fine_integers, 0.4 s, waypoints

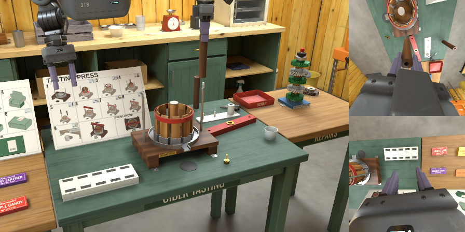R 507 -299 1125, 34 -1 -94, 0 -100 1, 47. L 546 221 1228, 0 0 -100, -88 48 0, 29. Base. Camera 1603 -569 1518, -77 48 -42, 53 85 1
50666,-29935,112550,30866,15,5493,4710,54567,22052,122753,16039,-27003,13,2908,0,0,0

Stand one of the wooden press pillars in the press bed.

50613,-29965,112561,30873,16,5487,4710,55480,22065,106585,16058,-27026,-11,16,11,14,0
